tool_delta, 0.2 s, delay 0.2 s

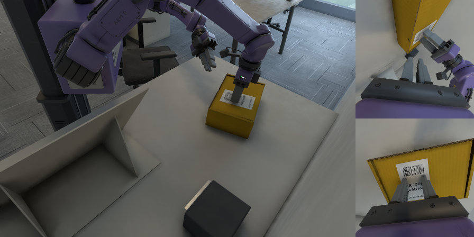R 236 504 644, -6 100 3, 41 0 91, 36. L 143 452 747, 24 39 -89, 59 -79 -19, 14. Base. Camera 596, 4 70 71, 100 -5 0

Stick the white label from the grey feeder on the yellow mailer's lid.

R536500502500500500500 L500500500500500500500 B500500500
